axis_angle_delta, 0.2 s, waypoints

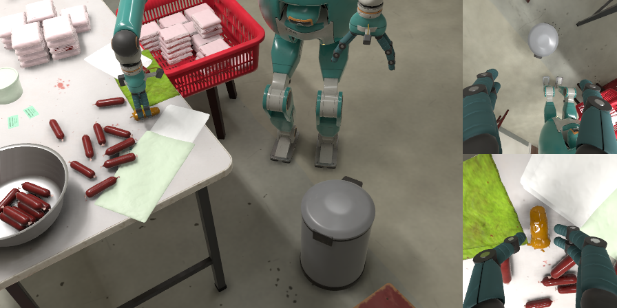R 635 -403 786, 0 0 -100, 88 48 -1, 45, tips 0 -32 146, 12 30 147, -12 31 147. L 519 219 946, 0 0 -100, 0 -100 0, 126, tips 0 75 145, 12 -74 147, -12 -74 147. Camera 1682 236 1848, -63 -23 -74, -25 96 -8

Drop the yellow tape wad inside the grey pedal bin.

right position: 0.0 0.0 -1.9; rotation: 0.42 -0.55 0.73 0.2; gripper: 4.6; thumb: 0.0 0.0 0.0; index: 0.0 0.0 0.0; middle: 0.0 0.0 0.0
left position: 0.0 0.0 0.0
